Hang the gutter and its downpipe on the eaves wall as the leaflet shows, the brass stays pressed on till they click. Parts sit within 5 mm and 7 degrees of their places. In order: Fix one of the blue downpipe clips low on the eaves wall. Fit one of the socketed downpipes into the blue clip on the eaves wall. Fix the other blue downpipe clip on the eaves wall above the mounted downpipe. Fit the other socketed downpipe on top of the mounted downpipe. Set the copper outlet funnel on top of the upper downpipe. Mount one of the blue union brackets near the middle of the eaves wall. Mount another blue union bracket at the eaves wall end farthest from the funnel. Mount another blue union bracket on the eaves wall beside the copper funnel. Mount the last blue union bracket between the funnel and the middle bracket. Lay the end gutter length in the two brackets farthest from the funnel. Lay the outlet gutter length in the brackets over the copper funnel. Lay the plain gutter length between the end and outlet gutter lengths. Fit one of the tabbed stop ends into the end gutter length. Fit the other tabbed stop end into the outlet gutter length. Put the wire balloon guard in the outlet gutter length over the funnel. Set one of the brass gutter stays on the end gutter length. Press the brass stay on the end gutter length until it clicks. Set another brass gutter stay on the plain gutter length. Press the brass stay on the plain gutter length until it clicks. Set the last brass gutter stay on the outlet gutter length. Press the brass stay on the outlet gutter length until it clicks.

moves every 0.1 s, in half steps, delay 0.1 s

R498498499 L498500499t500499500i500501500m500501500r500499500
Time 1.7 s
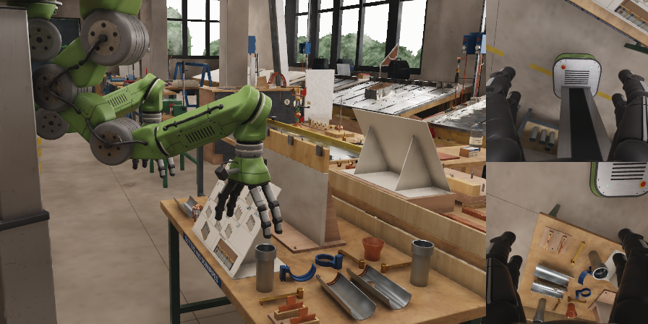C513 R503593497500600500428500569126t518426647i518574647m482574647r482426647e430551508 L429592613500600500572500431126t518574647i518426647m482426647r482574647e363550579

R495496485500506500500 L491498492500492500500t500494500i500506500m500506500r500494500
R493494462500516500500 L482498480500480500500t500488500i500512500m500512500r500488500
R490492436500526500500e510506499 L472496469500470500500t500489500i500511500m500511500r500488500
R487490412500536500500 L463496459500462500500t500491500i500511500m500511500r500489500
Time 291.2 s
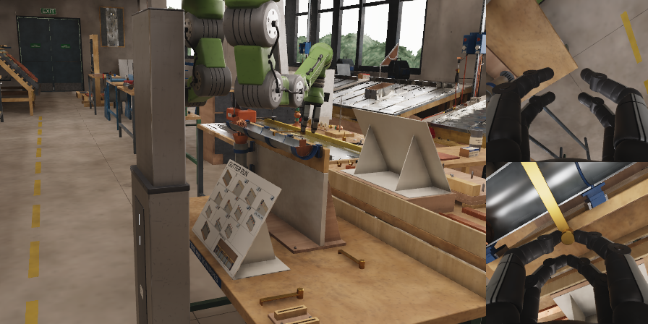C513 R558566664489599501506500600010t518489646i518514646m482504645r482495645e530528599 L418576728500600500402500521033t519524646i518475647m482476647r482524647e454536664

hold
R498506492502500499500
R497512490503500497500
R498508492
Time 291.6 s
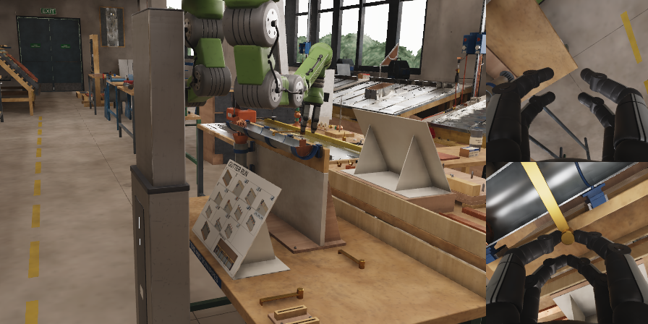C513 R558567664489599501506499600010t518489646i518514646m482504645r482495645e530529598 L417576729500600500402500521033t519524646i518475647m482476647r482524647e454536664

hold
hold
hold
R499500498
R499502498
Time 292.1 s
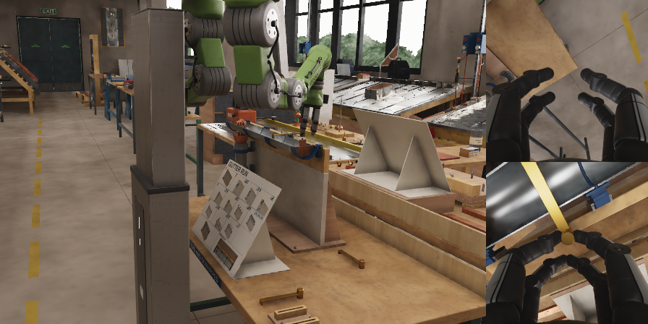C513 R557568663490599502506499600010t518489646i518514646m482504645r482495645e529531598 L417576729500600500402500521033t519524646i518475647m482476647r482524647e454536664

R499506496
R499508496
R499510496501498502500
R499510496
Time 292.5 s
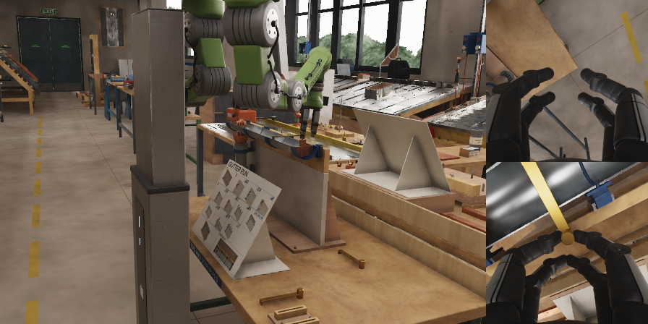C513 R557570663490599502506499600010t518489646i518514646m482504645r482495645e529532597 L417576729500600500402500521033t519524646i518475647m482476647r482524647e454536664

R499508496
R499504496
Re494490495
Re496490495
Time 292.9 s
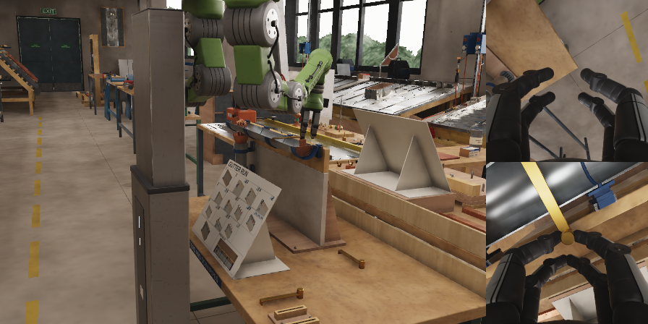C513 R557571663489599502505498600010t518489646i518514646m482504645r482495645e529533597 L417576729500600500402500521033t519524646i518475647m482476647r482524647e454536664

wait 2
Rt500526485i500460473m500465473r500535474
Rt500508497i500486495m500488495r500512495
Rt500499500i500500501m500500501r500500501
Rt500499500i500501500m500501500r500499500
Rt500499500i500501500m500501499r500499499
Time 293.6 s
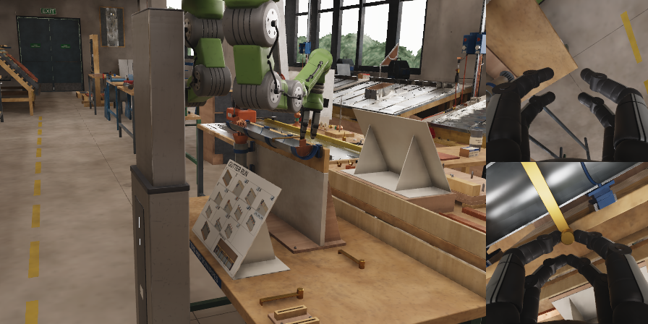C513 R557571663489599502505498600012t518487646i518515647m482505646r482494646e529532597 L417576729500600500402500521033t519524646i518475647m482476647r482524647e454536664

Rt500498500i500501500m500501499r500499499
Rt500494500i500505500m500507500r500492500
Rt500491500i500507499m500512500r500489500
Rt500495500i500505499m500512500
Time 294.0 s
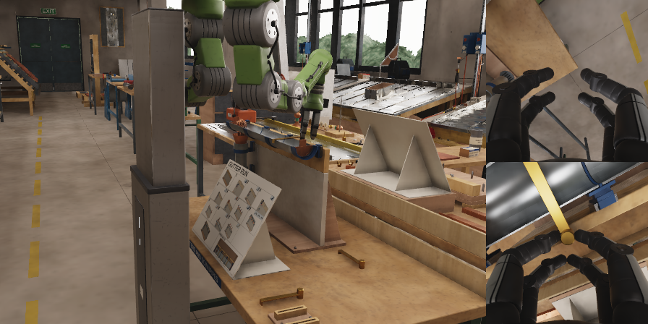C513 R557571663489599502505498600018t518484646i518518647m482508646r482491646e529532597 L417576729500600500402500521033t519524646i518475647m482476647r482524647e454536664

Rt500499501i500501500r500493501
R498496499t500501500i500498500m500504501
R499486498t500501500
R499474498
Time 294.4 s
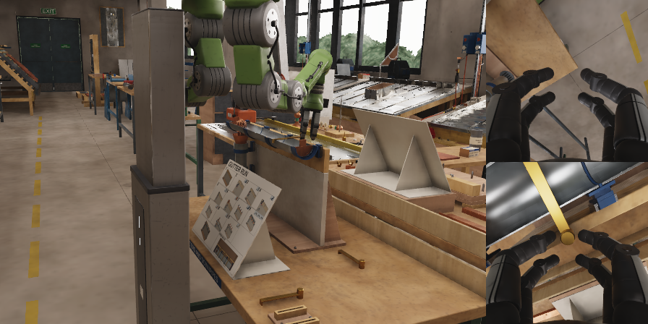C513 R557571663489599502505498600027t518479647i518522647m482519646r482481646e529532597 L417576729500600500402500521033t519524646i518475647m482476647r482524647e454536664

R499468498
R499470498
R499482498
hold
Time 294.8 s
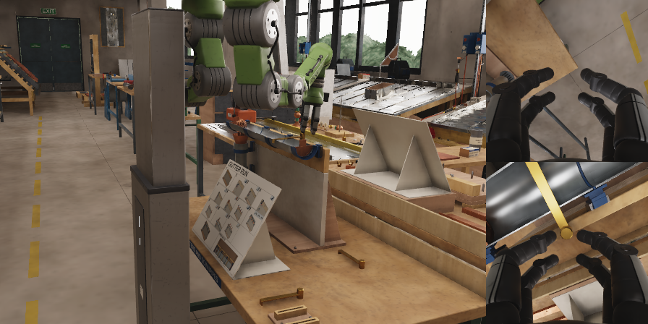C513 R557565663489599502505498600025t518480646i518520646m482520647r482480647e529528598 L417576729500600500402500521033t519524646i518475647m482476647r482524647e454536664

hold
Rt500503500i500497500m500496500r500503500
Rt500505500i500495500m500494500r500505500
Rr500505500
Rt500505500i500495500m500494500r500505500
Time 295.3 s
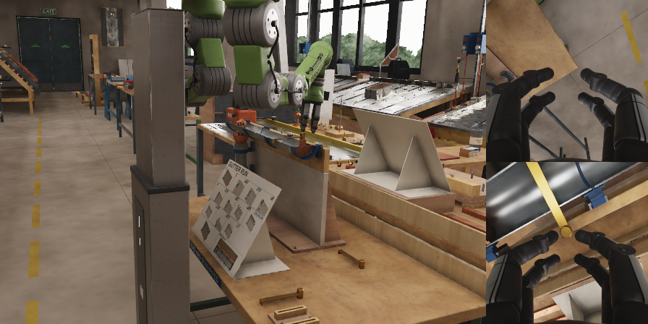C513 R558565664489599502505498600019t518483646i518517647m482516647r482483647e530527598 L417576729500600500402500521033t519524646i518475647m482476647r482524647e454536664

Rt500505500i500495500m500494500r500505500
Ri500495500m500494500r500505500
Rt500505500i500495500m500494500r500505500
Rt500505500i500495500m500494500r500505500
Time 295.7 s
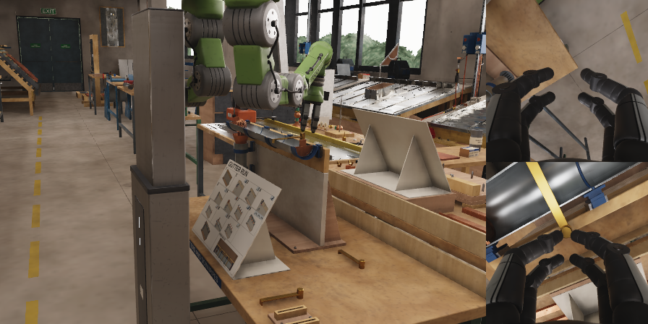C513 R558565663489599502505498600008t518488646i518512647m482510647r482489647e529527598 L417576729500600500402500521033t519524646i518475647m482476647r482524647e454536664

Ri500495500m500495499r500505500
Rt500505500i500495500r500505500
R499502496t500504498i500494497m500492497r500507497
R499514496t500517491i500476486m500474485r500525485
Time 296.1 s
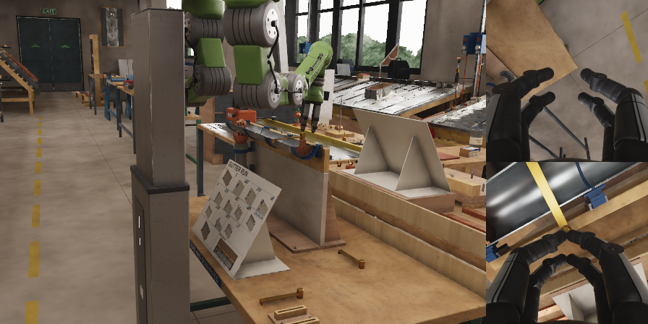C513 R558565663489599502505498600000t518494647i518507647m482506647r482493647e529527598 L417576729500600500402500521033t519524646i518475647m482476647r482524647e454536664

R497524497t500520488i500471482m500470481r500530481
R497524497t500512494i500481491m500480489r500520490
R496526495t500515492i500476487m500475485r500525486
R497532497t500528481i500460470m500459467r500541468
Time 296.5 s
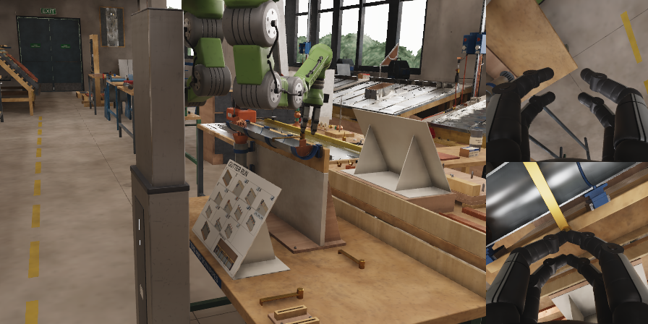C513 R558567663489599503505497600000t518496645i518506645m482504646r482494646e529529598 L417576728500600500402500521033t519524646i518475647m482476647r482524647e454536664

R497536497t500534473i500453457m500452454r500548455
Rt500534474i500453458
R497530497r500547456
R497518497i500454459m500453455
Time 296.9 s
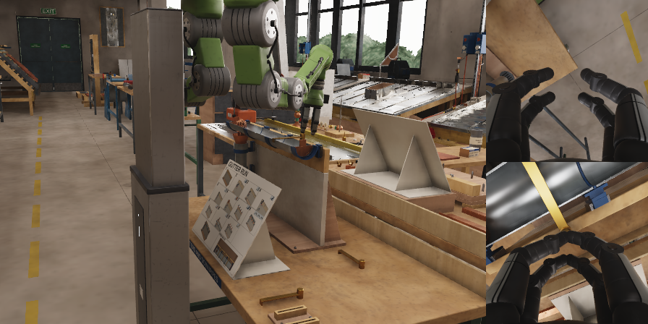C513 R557568664489599504505497600000t518497644i518505644m482504646r482495646e530530598 L417576728500600500402500521033t519524646i518475647m482476647r482524647e454536665

R498502494
R498474494
R499452496
R498460494t500533475
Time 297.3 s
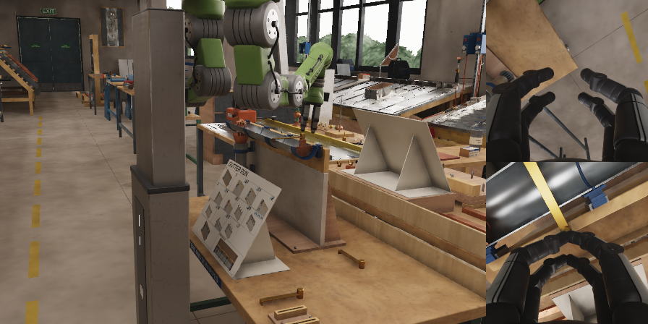C513 R558564664489599502505498600000t518497644i518505645m482504646r482495646e530528598 L418576729500600499402500521033t519524646i518475647m482476647r482524647e454536665

Re490452488
hold
hold
R508492498499502498500t500532476i500454460m500454457r500546458
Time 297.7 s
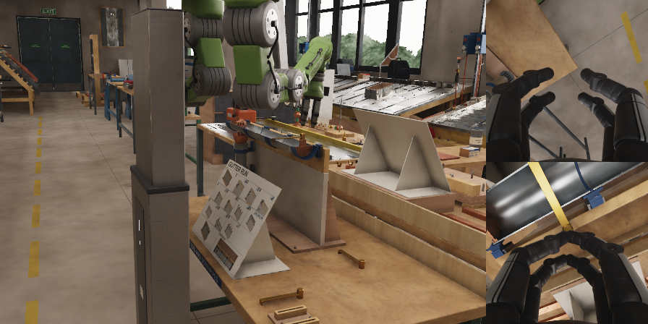C513 R557561663489599502505498600000t518497644i518505645m482504646r482495646e530524598 L417576728500600500402500521033t519524646i518475647m482476647r482524647e454536664

R519490492499504496500t500519487i500468477m500468474r500533475
R535508485499508496500t500494499i500498496m500499495r500502495
R553532480498512494500t500478502i500520502m500521501r500480501
R565550474498514492500t500478502i500523503m500523502r500478502
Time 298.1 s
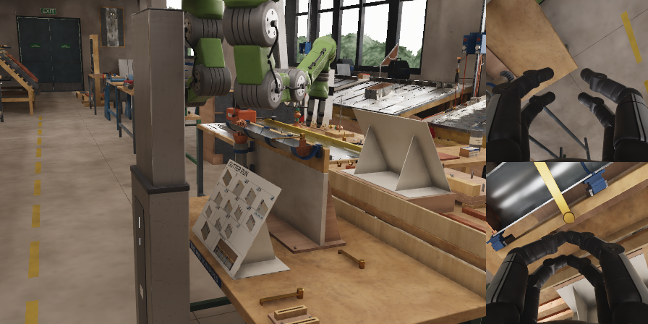C513 R563562661492600501510499600000t518492644i518505643m482506644r482494644e531524598 L417576729500600500402500521033t519524646i518475647m482476647r482524647e454536664

R577558471498516492500t500484502
R577562465498516492500i500509501m500509501r500491501
R574562460498516492500t500499500i500502500
R564564450500516494500r500499500
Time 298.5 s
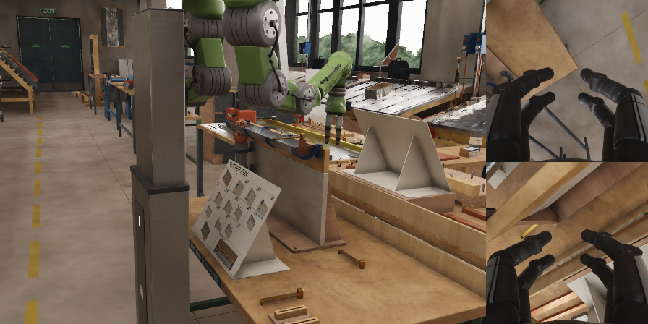C513 R580575655497600500521501598038t518473646i518526647m482526647r482474647e537533596 L418576729500600500402500521033t519524646i518475647m482476647r482524647e454536664

R557564437500516494500t500501501r500501500
R547562428501514496500m500499500
R542560423501514496500t500501500i500499500
R535564421499514498500t500501500r500501500
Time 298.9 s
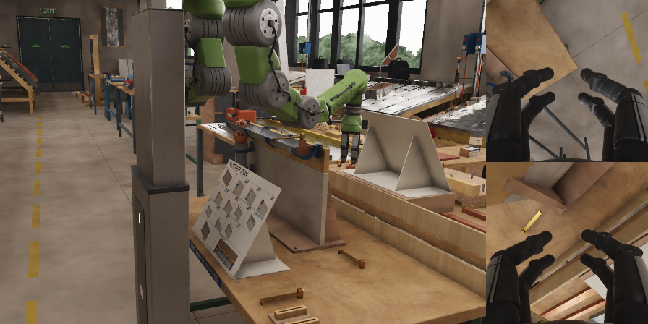C513 R592589641500600500532500595037t518474647i518526647m482526647r482474647e540542589 L417576729500600500402500521033t519524646i518475647m482476647r482524647e454536664

R531564422499512498500
R527568423499512496500
R525572424499514496500
R520574425499514496500
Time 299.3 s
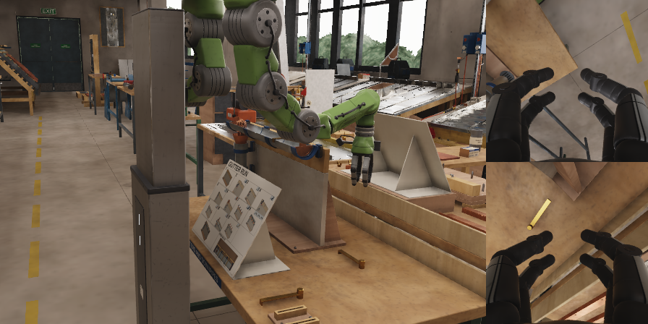C513 R599604624501600499542500591035t518475647i518526647m482526647r482475647e538551579 L417576728500600500402500521033t519524646i518475647m482476647r482524647e454536664

R514576427496514495500
R505578426496514493500
R497576426496514493500
R489576426495514491500
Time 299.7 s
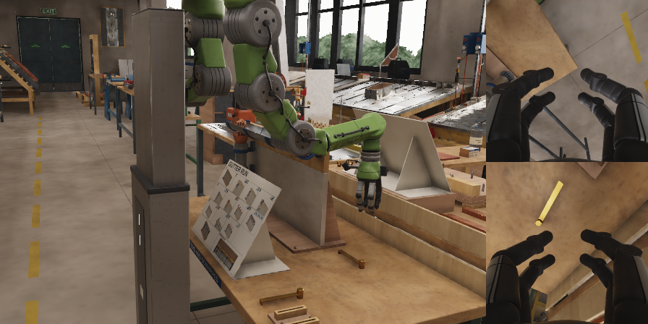C513 R601621608504600497551501586035t518475647i518526647m482526647r482475647e534557570 L417576728500600500402500521033t519524646i518475647m482476647r482524647e454536665

R483574428497514488500
R478572432497512490500
R480568439496510493500
R490558459496506495500
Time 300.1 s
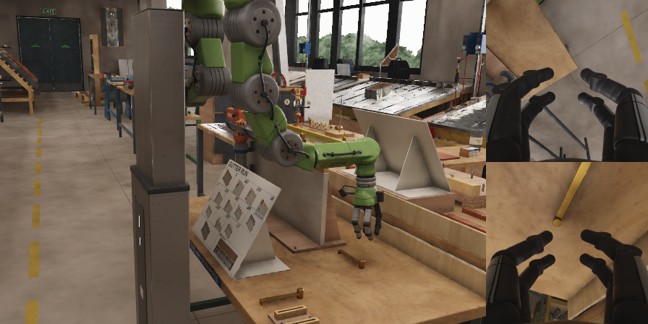C513 R598638593510599493560500580035t518475647i518526647m482525647r482475647e525563562 L417576728500600500402500521033t519524646i518475647m482476647r482524647e454536665

R496548480499504496500
R500526494
hold
hold
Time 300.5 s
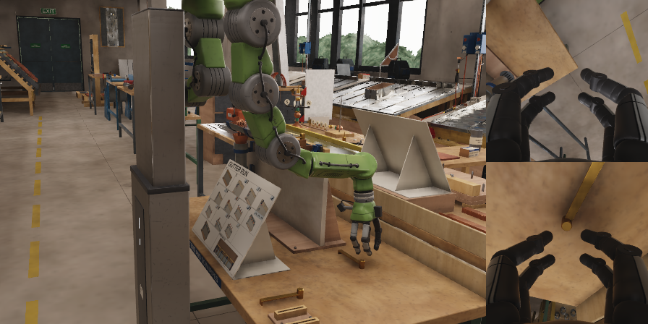C513 R597646589512599492562499579035t518475647i518526647m482525647r482475647e523565561 L417576728500600500402500521033t519524646i518475647m482476647r482524647e454536665

R499498498
R499504496
R501524496500498500500
R503544495501498502500
